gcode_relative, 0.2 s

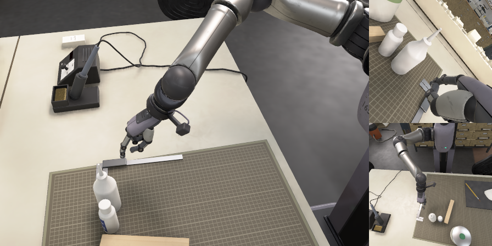R 612 -103 104, -7 1 -100, 99 -8 -7, 0, tips 28 65 79, 24 92 102, 5 34 54, -9 32 49. Camera 618 443 726, -13 -70 -71, -98 19 0

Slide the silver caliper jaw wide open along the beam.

G91 G1 X13.2 Y-19.9 Z-23.8 A-0.1 B0.0 C-0.3 S0.0
